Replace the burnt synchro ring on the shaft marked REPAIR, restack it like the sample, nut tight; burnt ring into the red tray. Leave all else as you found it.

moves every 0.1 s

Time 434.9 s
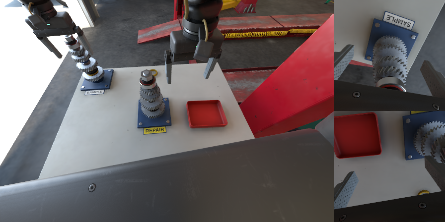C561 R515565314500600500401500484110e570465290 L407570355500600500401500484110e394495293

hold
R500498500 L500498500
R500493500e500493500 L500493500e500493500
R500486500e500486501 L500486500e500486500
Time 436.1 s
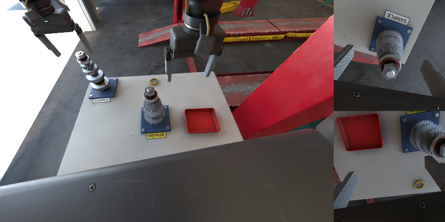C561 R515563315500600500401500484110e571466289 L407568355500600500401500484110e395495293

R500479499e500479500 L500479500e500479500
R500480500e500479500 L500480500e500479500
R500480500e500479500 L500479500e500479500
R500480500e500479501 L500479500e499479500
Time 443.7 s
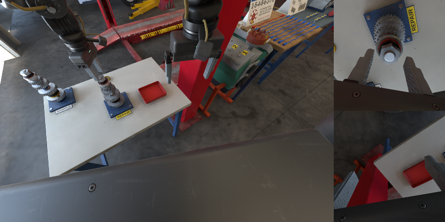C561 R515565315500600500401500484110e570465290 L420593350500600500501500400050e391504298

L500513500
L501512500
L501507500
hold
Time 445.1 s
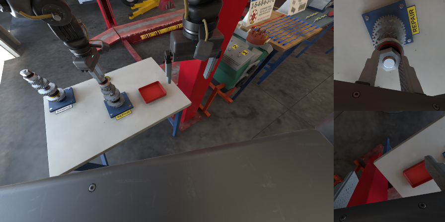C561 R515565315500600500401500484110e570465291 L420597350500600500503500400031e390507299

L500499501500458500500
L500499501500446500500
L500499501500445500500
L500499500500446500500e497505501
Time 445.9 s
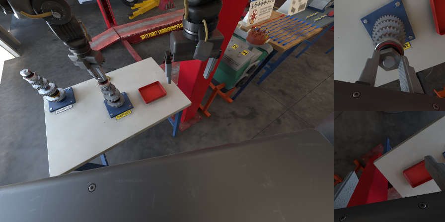C561 R515565315500600500401500484110e570465291 L420597350500600500600500496031e388512300

L501499500500446500500e501498500
L501499500500447500500e501498500
L501499500500447500500
L501499500500447500500e501500500
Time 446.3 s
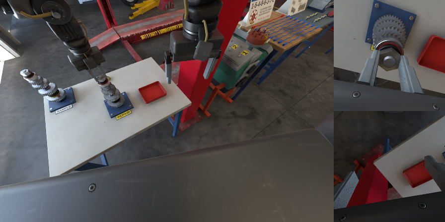C561 R515565315500600500401500484110e570465291 L420597350500600500575500566031e388511300

L501499500500446500500e501499500
L501499500500446500500e501499500
L501499500500446500500e502497500
L502499500500446500500
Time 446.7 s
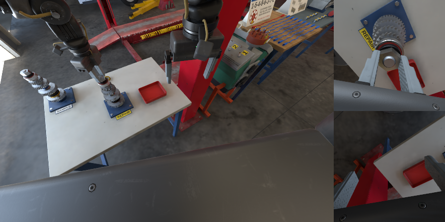C561 R515565315500600500401500484110e571465291 L420597350500600500508500600031e388511300

L502499501500446500500e501500501
L502499501499447500500e502499501
L502499501500446500500
L502499501500447500500e501499500
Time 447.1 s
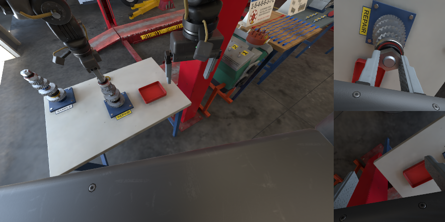C561 R515565315500600500401500484110e570465291 L420597350500600500436500577031e387512300

L501499501499446500500
L501499501500447500500e502498500
L501499502500450500513e502498500
L501499502500468500500
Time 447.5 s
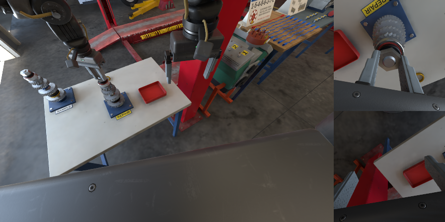C561 R515565315500600500401500484110e570465291 L420597350500600500401500516034e388511300

L501499502500487500500
hold
hold
hold
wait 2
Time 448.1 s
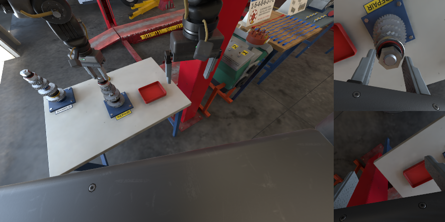C561 R515565315500600500401500484110e570465290 L420597350500600500401500511044e388511300

L500500499
hold
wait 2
R494502502501504503500e504505509 L500500500500523500500e502494498
R487505505502508506500e508512519 L500500500500545500500
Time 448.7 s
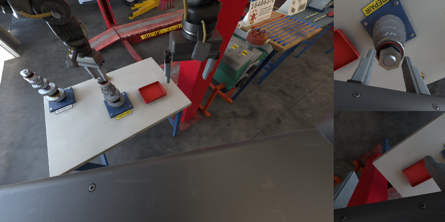C561 R513565315497600501401498487110e571466292 L420597350500600500405500532044e388511300

R482507507502512509500e510518527 L500500500500555500500
R478508508502515511500e509518526 L500500501500556500500
R476508509502516512500 L500500500500556500500
R476508508502515512500 L500500499500556500500e501498499
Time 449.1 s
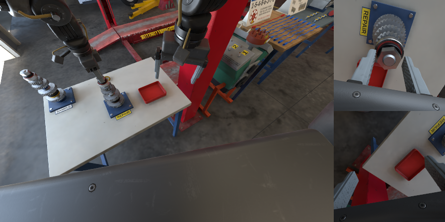C561 R504569319483598506402482508110e574473301 L420597350500600500457500590044e390506299

R476507508502515512500 L499500499500556500500
R476507508501515513500 L499500500500556499500e498503501
R476507509500515513500 L500499500500556500500
R477507509499515513500 L501500500500556500500e498502500
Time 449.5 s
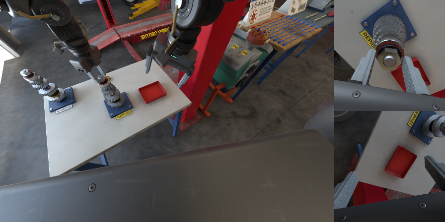C561 R494572322468594512410466528110e573477307 L420597350500600500535500594044e390507299

R477507509498514514500 L501500500500556500500
R477507508498514514500 L500500500500556500500e499502501
R476507508498514514500 L499500500500557500500
R476508508497513514500 L500500500500557500500e499501500
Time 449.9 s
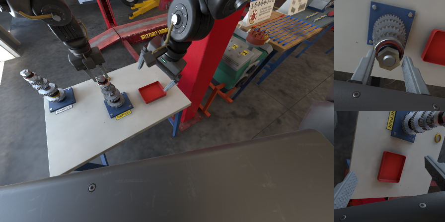C561 R484575326453587518426451546110e572483314 L420597350500600500592500539044e390507299

R477508508496513514500 L499500500500556500500
R478508509496513514500 L500500500500556500500e498502500
R478509508496512515500 L500500500500556500500
R478510508495512515500e494522517 L500500500500556499500e500500499
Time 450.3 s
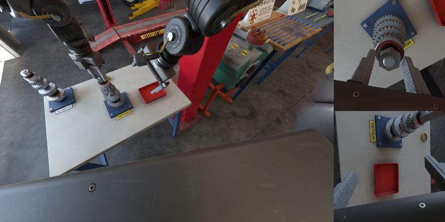C561 R475579330440577522447441561110e570491322 L420597350500600500592500462044e390507299

R479511508494512515500 L500500500500556500500e499501499
R480513507494511515500 L500500500500557500500
R480514507494510515500 L500500500500557500500e499501500
R481515507493510515500 L500500500500556500500
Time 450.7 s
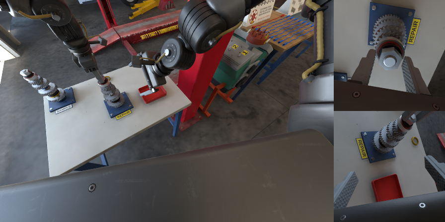C561 R466584333428565527471438573110e567502329 L420597350500600500535500407044e390507299

R481516507493510516500 L500500500500556500500e498502500
R482518506493509516500 L500500499500556500500
R483520506492508516500 L500500500500557499500
R484521506491508516500 L500500500500553500460
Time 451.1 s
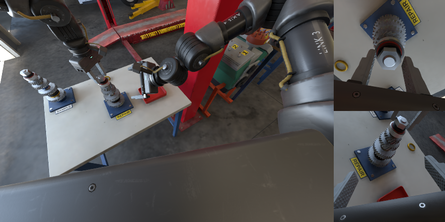C561 R459592336419550530495443582110e568522338 L420597350500600500458500409044e390506299

R485523505491507516500 L500499500500534500460
R486525505491507516500e506570508 L501499499500513500460
R487527504491506516500e506572503 L500500499500502500490e501499500
R488528504492505515470 L500500499500500500490e500501501
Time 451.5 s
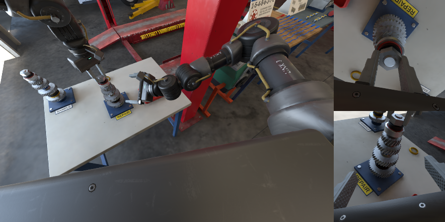C561 R453603338412536532515456588110e570550341 L420597350500600500440500420031e391504298

R490528503492505515500 L500500499500500500490
R491529503492504515500 L500500500500496500500
R491529503491504515500 L500500500500478500500
R490529503491503515500 L500500500500457500500
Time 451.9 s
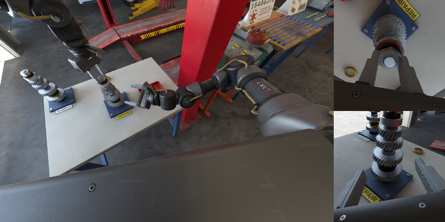C561 R449615339409521534528472592080e571577337 L419597350500600500458500409031e391505299

R490528503491502515500 L500500500500446500500
R490529503491502515500 L500500500500444500500
R491528503491502515500e488540480 L500500500500444500500
R491528503491501514500 L500500500500443500500
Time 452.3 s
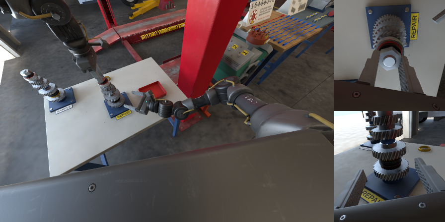C561 R445627341406506535534490593080e567596329 L420597350500600500535500406031e388510300

R493523502493500511500 L500500500500444500500
R494519502494500509500 L500500500500443500500e500501500
R497510501 L500500501500443500500
R499504500499501502500 L500500501500444500500e502498500
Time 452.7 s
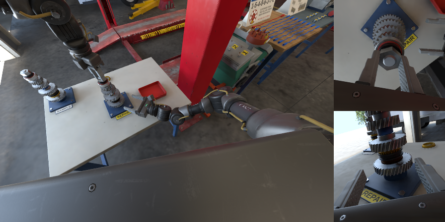C561 R443633342406498535535500594080e563605324 L420597350500600500592500461031e387512300

L500500501500443500500e501498500
L500500501500444500500e501499500
L499500501500444500500e501498500
L499500501500444500500
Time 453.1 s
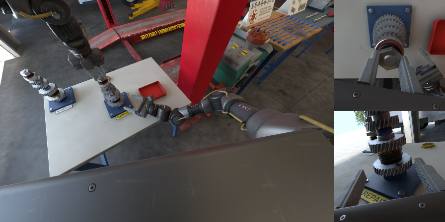C561 R443633342406498535535500594080e563606323 L420597350500600500592500539031e387511300

L499500501500444500500e501498500
L499499501500443500500
L499500501500443500500e500501500
L498499501500444500500e500499499
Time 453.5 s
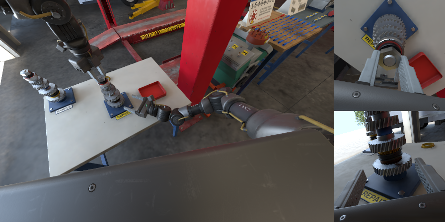C561 R443633341406498535535500594080e563606323 L420597350500600500535500594031e387512300

L498499501500444500500
L498499500500444500500e500498499
L498499500500443500500e501497499
L498499500500443500500e501497499
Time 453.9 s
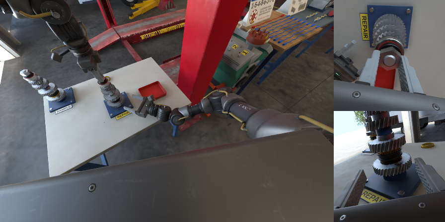C561 R443633341406498535535500594080e563606323 L420597350500600500457500590031e387511300

L498499500500444500500e500499500
L499499500500444500500e500500500
L499499499500443500500e501497499
L499499499500447500513
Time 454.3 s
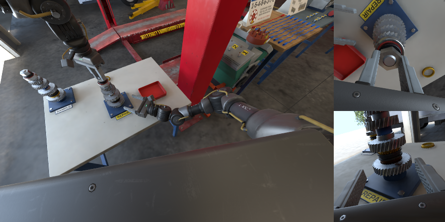C561 R443633341406498535535500594080e563606323 L420597350500600500405500532031e388511300

L499500499500466500500
hold
L499500499500498500500
hold
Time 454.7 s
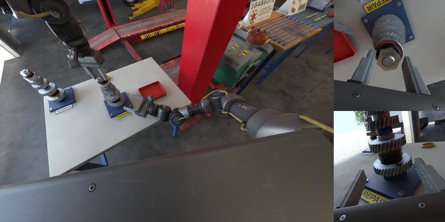C561 R443633341406498535535500594080e563606323 L420597350500600500401500512044e387512300

hold
hold
hold
L500499500500522500500
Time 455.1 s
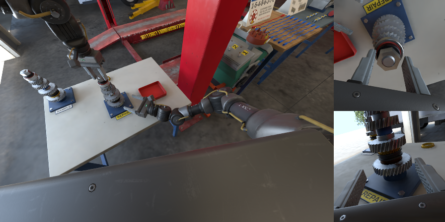C561 R443633341406498535535500594080e563606323 L419597350500600500401500514044e387512300

L500499500500545500500e505491498
L501500500500555500500
L501500500500557500500
L500500500500557500500e506489498
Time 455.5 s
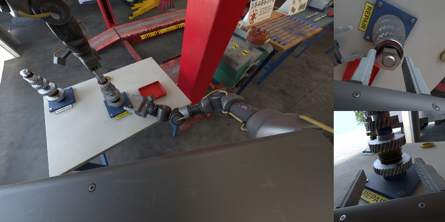C561 R443633341406498535535500594080e563606323 L420597350500600500440500580044e389508299

L500499500500556500500e503494499
L500499499500556500500
L500500499500556500500e499501500
L500500500500556500500
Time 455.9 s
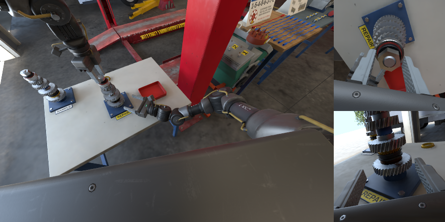C561 R443633341406498535535500594080e563606323 L420597350500600500516500599044e390507299

L500500500500556500500e499502500
L500500500500556500500
L500500500500556500500e500500500
L500500500500556500500e499501500
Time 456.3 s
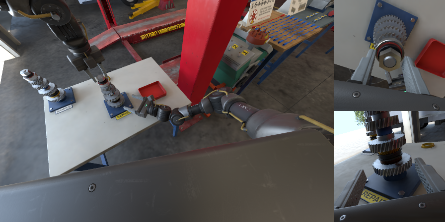C561 R443633341406498535535500594080e563606323 L419597350500600500582500557044e390506299

L501500500500556499500
L500500500500556499500e499500500
L500499500500557500500
L500500500501557500500e498502500
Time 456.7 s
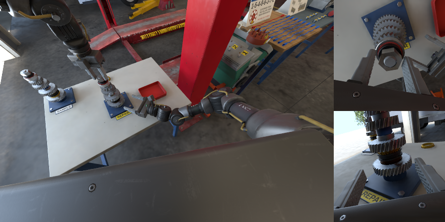C561 R443633341406498535535500594080e563606323 L420597350500600500598500480044e390506299

L501500500501557500500
L500500500500556500500e499502500
L500499500500556500500
L500500500500556500500e500500500
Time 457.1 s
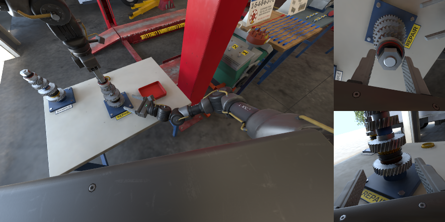C561 R443633341406498535535500594080e563606323 L420597350500600500554500416044e390506299

L500500499500556500500e499501500
L500500499500557500500
L500500500500557500500e499502501
L500499500500557500500
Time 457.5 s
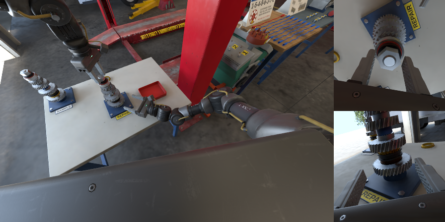C561 R443633341406498535535500594080e563606323 L420597350500600500476500403044e390506299

L500500500500552500500
L500500500500534500500
hold
L500499500500502500500
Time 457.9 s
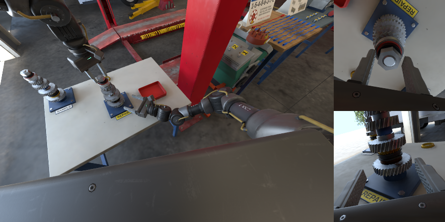C561 R443633341406498535535500594080e563606323 L419597350500600500440500420044e391505299

L500500500500500500460
L500500500500500500460
L501500500500500500460
L500499499500500500467
